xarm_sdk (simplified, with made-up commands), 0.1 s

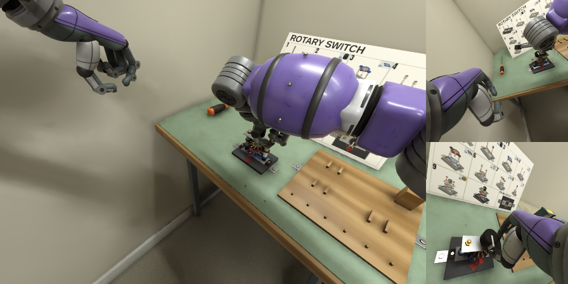R 563 49 65, 3 -3 -100, 58 -81 5, 0, tips 16 36 106, 19 56 108, 6 45 63, -10 43 56. L 401 335 235, 0 0 -100, -100 7 0, 7, tips 18 -31 107, 18 -63 108, 6 -43 74, -10 -40 66. Base. Head 25 42. Camera 181 35 393, 67 31 -67, 42 -91 0
right.set_servo_cartesian([563.0, 48.7, 64.6, 177.3, -0.4, 35.5])
right.set_gripper_position(0)
right.move_thumb(16.1, 36.3, 106.1)
right.move_index(18.9, 56.4, 108.3)
right.move_middle(6.4, 44.7, 63.1)
right.move_ring(-9.9, 43.0, 55.8)
left.set_servo_cartesian([400.6, 334.6, 235.0, -179.9, 0.1, -94.2])
left.set_gripper_position(59)
left.move_thumb(17.8, -31.2, 106.6)
left.move_index(17.8, -62.5, 107.8)
left.move_middle(6.3, -43.4, 73.9)
left.move_ring(-9.8, -40.3, 65.8)
base.move(0.0, 0.0, 0.0)
head.move(25.0, 42.0)

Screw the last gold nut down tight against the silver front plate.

right.set_servo_cartesian([562.9, 48.7, 64.1, 177.4, -0.3, 35.3])
right.move_thumb(16.1, 34.8, 106.0)
right.move_index(19.0, 58.0, 108.3)
right.move_middle(6.5, 44.8, 63.0)
right.move_ring(-9.9, 42.7, 56.1)
left.set_servo_cartesian([400.7, 334.6, 234.8, -180.0, 0.1, -94.2])
left.set_gripper_position(58)
left.move_thumb(17.7, -31.3, 106.6)
left.move_index(18.1, -63.1, 107.6)
left.move_middle(6.3, -43.6, 73.9)
left.move_ring(-9.8, -40.4, 65.5)
base.move(0.3, 0.0, 0.0)
